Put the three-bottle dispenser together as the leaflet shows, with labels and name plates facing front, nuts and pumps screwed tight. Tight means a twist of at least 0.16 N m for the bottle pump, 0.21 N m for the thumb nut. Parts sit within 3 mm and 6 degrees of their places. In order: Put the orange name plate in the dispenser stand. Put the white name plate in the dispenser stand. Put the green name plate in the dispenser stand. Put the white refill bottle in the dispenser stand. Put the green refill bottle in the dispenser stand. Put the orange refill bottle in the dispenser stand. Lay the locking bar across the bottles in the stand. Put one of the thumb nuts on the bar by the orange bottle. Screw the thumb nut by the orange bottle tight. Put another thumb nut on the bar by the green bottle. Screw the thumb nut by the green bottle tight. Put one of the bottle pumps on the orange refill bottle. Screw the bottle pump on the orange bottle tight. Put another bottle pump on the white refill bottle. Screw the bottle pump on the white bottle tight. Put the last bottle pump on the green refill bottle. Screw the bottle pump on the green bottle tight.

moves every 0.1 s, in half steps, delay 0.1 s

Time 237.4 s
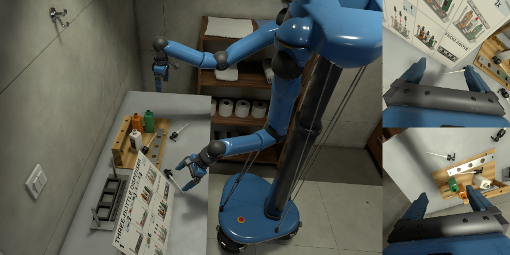C542 R466708561500600500474500403094e541675571 L493751442439579495470483594094e599715482

hold
R504506503 L500500500498502500500
R506514509500502500500 L500500502496504497500
R515530521500504502500 L497502506493510495500
R525550531499506504500 L496506509487518492500
R535566541499506504500 L496508511484522489500
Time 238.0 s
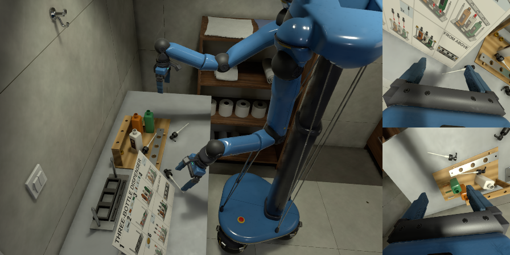C542 R468712563499600500473500404094e543678572 L493751442440580495474487596094e599715481

R544574547499508504500 L496506511482526487500
R554578550499510504500 L496506511482528485500
R560576549501510504500 L496506511482528485500
R565570546501510504500 L496504511480528486500
R569566543499510506500 L494504511480530486500
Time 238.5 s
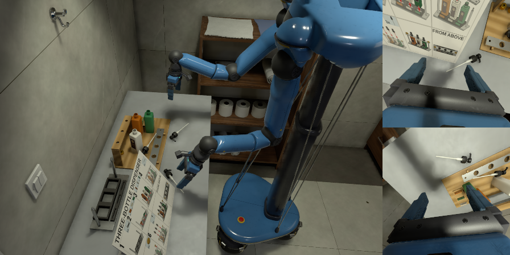C542 R480732576495600500465498406094e560696578 L491753445450586495498505600094e594716478

R574560542499510506500 L496504511482530485500
R580556541501510504500 L496502511482528485500
R585552538501510504500 L496500509484526487500
R589548534501510504500 L497498508488522490500
R594540531501510504500 L499498506491514492500
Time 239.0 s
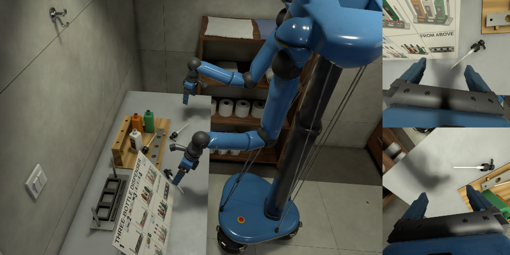C542 R502749587490599500456496410094e585710582 L490754448460591491527521594094e589716476

R597534526501510504500 L499500504495508495500
R600526522501510504500 L500500502496504497500
R602520520501510504500
R603512517501510506500
R606504511501512506500
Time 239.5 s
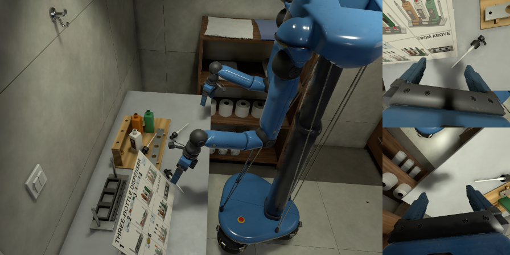C542 R532758595485599502447494415094e615716581 L490754449463592489535524591094e587716476

R604496507501512504500
R605488503503512505500
R604480500503512505500
R600472496501512504500
R587468493501510504500
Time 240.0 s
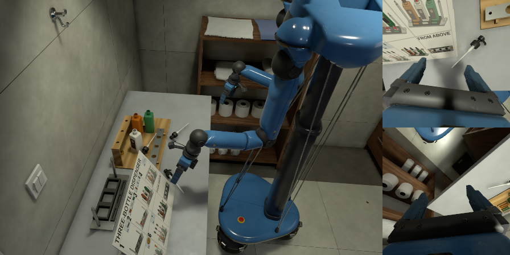C542 R558755597480598506439492421094e646711572 L490754449463592489535524591094e587716476

R570470492502508502500
R548476494502506502500
R529484497
R514492499500502500500
hold
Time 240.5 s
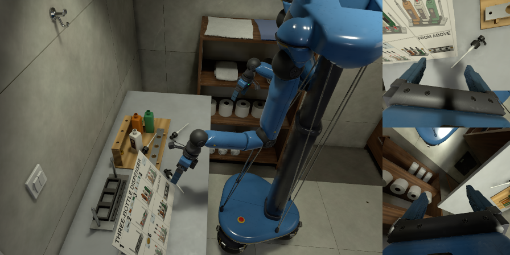C542 R576748595477597508434491425094e663701564 L490754449463592489535524591094e587716476

hold
hold
hold
B501499496
B503496486
B505492473
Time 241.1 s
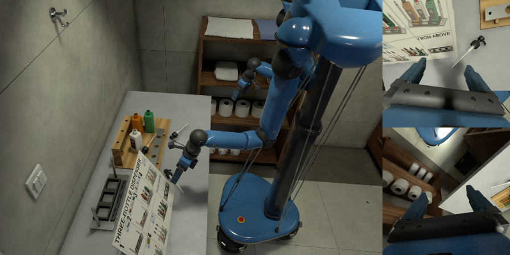C542 R576748595477597508434491426094e664701563 L490754449463592489535524591094e587716476

B508489461
B511486450
B512483440
B513480433
B514479429
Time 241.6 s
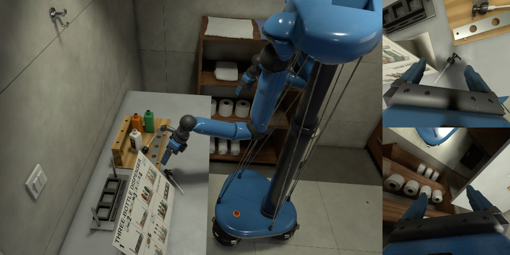C542 R584748607479597511424491436094e667701564 L478754475462592495547524585094e577716490

B514479426
B514479427
B514480431
B513482437
B511484444
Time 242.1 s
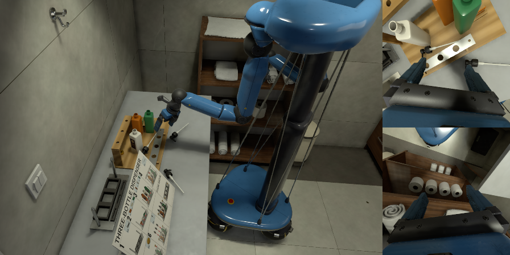C542 R607748630483597517408491461094e673701563 L467754536462592506570524567094e566716517

B509487454
B506490467
B504494479
hold
hold
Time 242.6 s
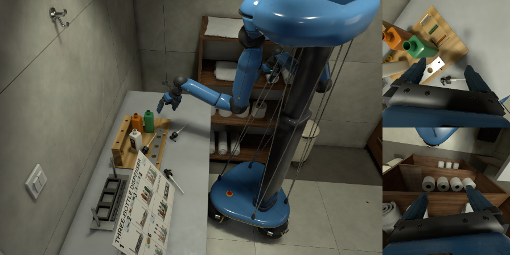C542 R621748639486597519403491476094e676701562 L468754566464592512580524555094e563716534

hold
hold
hold
hold
L493496508497500499500
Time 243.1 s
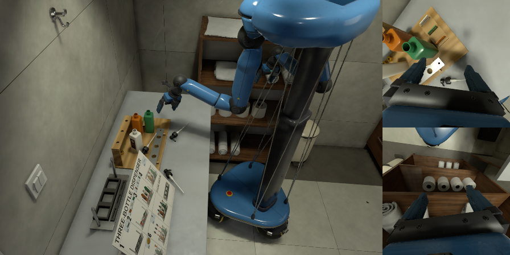C542 R622748638486597519403491476094e676701562 L468754567464592512580524555094e563716534

L482492515493504499500
L472488521479512498500
L465484525468520497478
L458480532463530495500
L457480535459538492460
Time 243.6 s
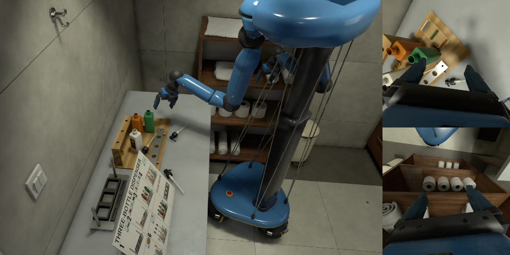C542 R622748638486597519403491476094e676701562 L462751571466594502585530544094e553715538

L458478534455538488460
L462480528451534485460
L470482520448524482460
L475482513444514479460
L479482512446508478471
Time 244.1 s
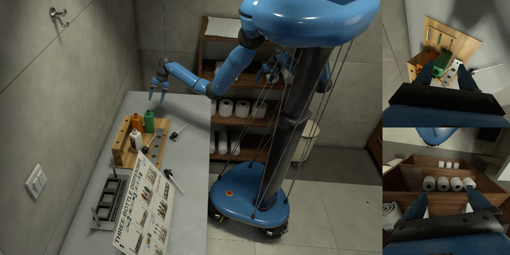C542 R622748638486597519403491476094e676701562 L452746579474591469596527501050e533707554

L481482511451502478500
L484484509456500480500
L486486508463498482500
L490490507474498486500
L494492505483498492500
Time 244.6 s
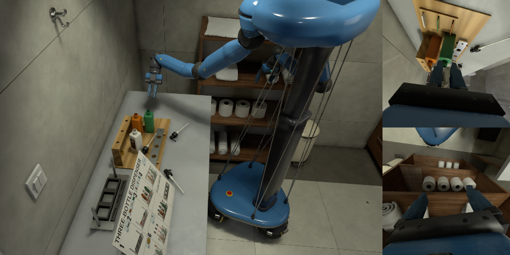C542 R622748639486597519403491476094e676701562 L446742582490572432599505491021e514689573

L498496501491500495500
L500498500497500499500
hold
hold
hold
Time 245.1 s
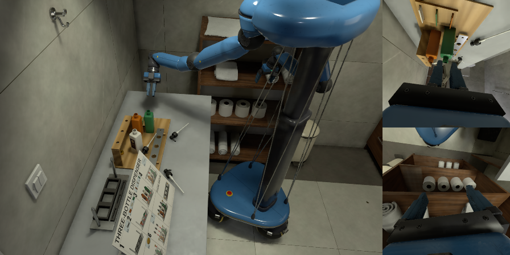C542 R622748638486597519403491476094e676701562 L445741583493566426600500491021e509681578

R500504500 L500504500
R500514500e500514500 L500514500e500516500
R500526500e500530500 L500526500e502532499
R500538500e500540500 L500538500e500540500
R500548500e502540499 L500548500e496536502
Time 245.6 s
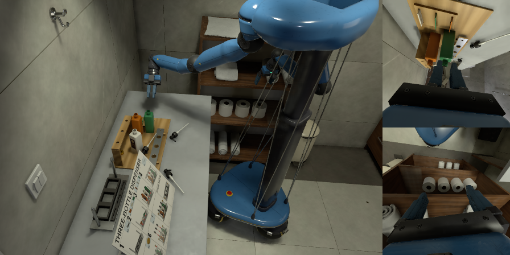C542 R622752638486597519403491476094e676704562 L446745583493567426600500491021e510684578

R500548500e502540499 L500550500e496536502
R500544500e500540500 L500544500e498536501
R500542500e500540500 L500540500e500538500
R502540499e500540500 L500538500e500540500
R502538499e500540500 L500538500e500542500
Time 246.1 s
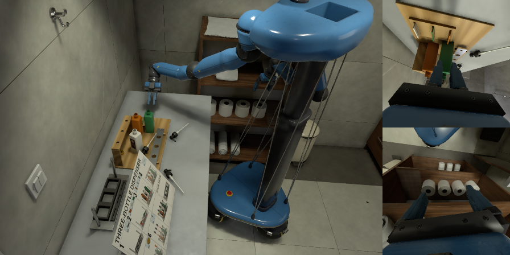C542 R622765638486597519403491476094e676715562 L445758583493567426600500491021e509694578

R500536500e500540500 L500538500e502544499
R500538500e500540500 L500540500e502542499
R500542500e500540500 L502542499e500540500
R500540500e500540500 L500538500e500540500
R500536500e500540500 L500536500e502542499
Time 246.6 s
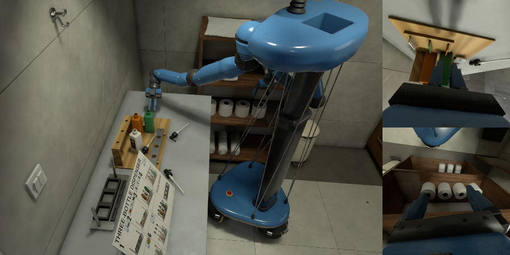C542 R622776638486597519403491476094e676727562 L446770583493567426600500491021e509706578

R500528500e501540502 L500530500e503546497
R500516500e501530502 L502518499e505536496
Re500514500 L500504500e501516497
hold
hold
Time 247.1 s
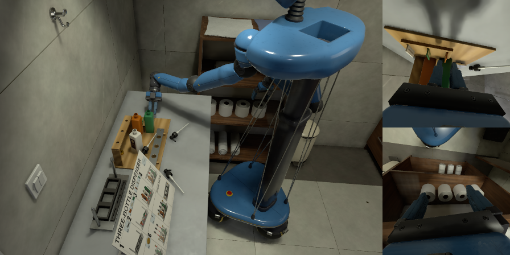C542 R622781638486597519403491476094e676735562 L445775583493567426600500491021e510716578

hold
L499504494
L499510487
L496518477
L496526471
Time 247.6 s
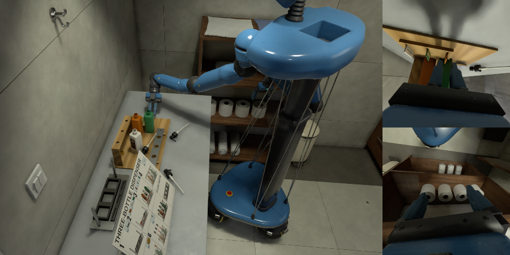C542 R622782639486597519403491476094e676735562 L445776581493567426600500491021e510716577

L498524472
L499518478
L498514486
L499508492
hold
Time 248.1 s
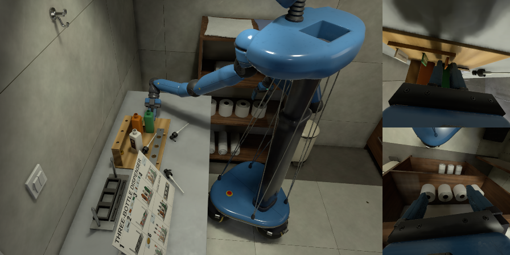C542 R622782638486597519403491476094e676735562 L444782575493567426600500491021e510719573

hold
L502500499500500500479
hold
L500500500
hold
hold
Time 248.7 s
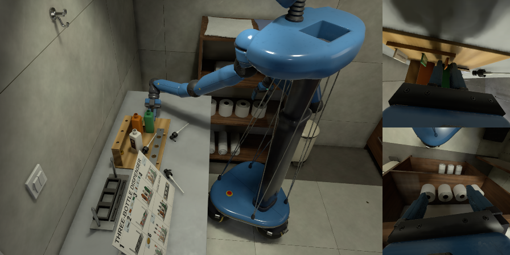C542 R622782638486597519403491476094e676735562 L445782575493567426600500491021e510719573

hold
hold
hold
L500488500
L500474500
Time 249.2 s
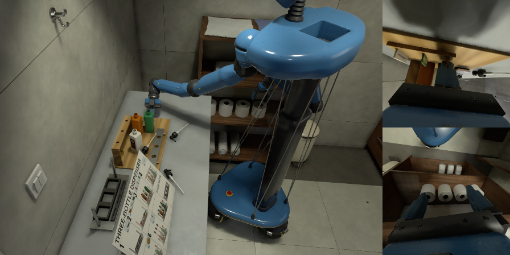C542 R622782638486597519403491476094e676735562 L444781575493567426600500491002e510719573

L498454501505504502500
L498438501511508506500
L497428499518512510500
L497424497523516512500
L493426494524518513500
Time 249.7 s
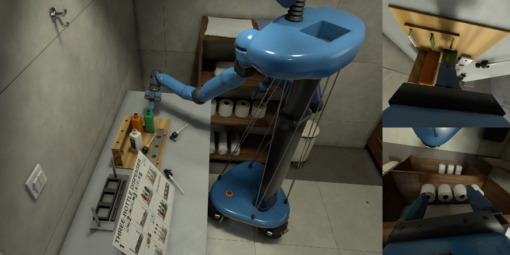C542 R622782639486597519403491476094e676735563 L444766575484574435598507484002e517728568

L491428489524518515500
L490432483524518515500
L490434478524518513500
L488438468524518515500
L486442460524518515500
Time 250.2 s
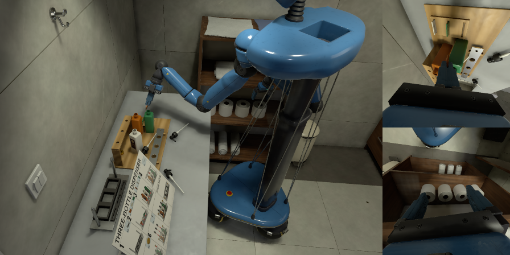C542 R622782639486597519403491476094e676735563 L441747571463583459592526471002e523735559

L485448452523518516500
L483452444521518517500
L483458433519518518500
L481466423516518517500
L480476412515516518500
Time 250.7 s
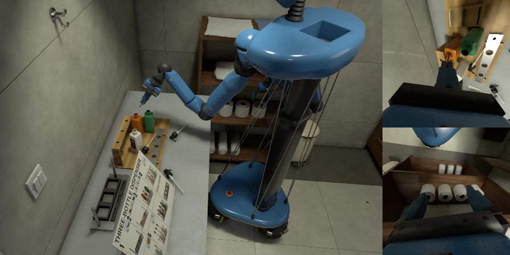C542 R622782639486597519403491476094e676735562 L438734558446583482581545463002e525739548

L479484406512514517500
L480488402504510514500
L480494397499504512500
R500500500 L481498395495500509500
L483498394491496504500
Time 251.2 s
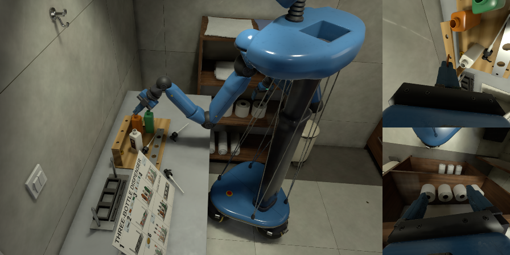C542 R622782638486597519403491476094e676735562 L431730528433574495569559458002e528742533

L484498393487492499500
L484500393483488497500
L485500395481486493500
L486500397480484489500
L488500400479482488500
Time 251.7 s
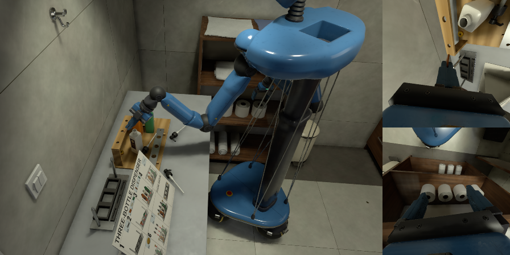C542 R622782638486597519403491476094e676735562 L428730501436574481573553457002e524739524

L489498404479480488500
L491498407479478488500
L491498407478478486500
L491498407480480485500
L492498409480478485500
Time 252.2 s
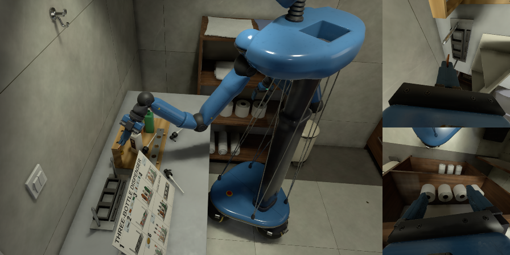C542 R622782638486597519403491476094e676735562 L424730472453575453588532464002e515733518

L492500409482478484500
L492500409482480484500
L490504406484480483500
L490510406484480483500
L490516406484480485500
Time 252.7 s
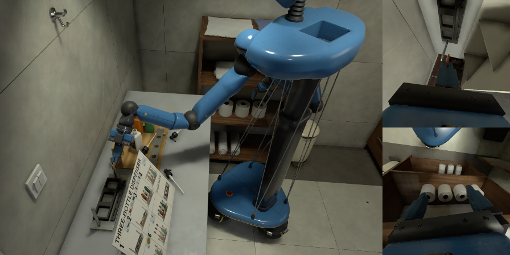C542 R622782638486597519403491476094e676735562 L422731445476572435597513479002e505723511

L489526408487482486500
L491540416491486489500
L490550430494490492500
L492556449496494495500
L493558470
